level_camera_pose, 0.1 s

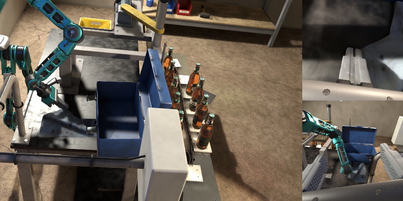R -753 650 1176, 99 7 13, 15 -26 -95, 94. L -268 1157 1263, 66 74 12, 18 0 -98, 2. Camera 1177, 9 64 76, 99 -14 0
R312662544599507513515474405094 L433789566566574512518500402002

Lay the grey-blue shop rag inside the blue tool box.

L432784562567575500500500400005
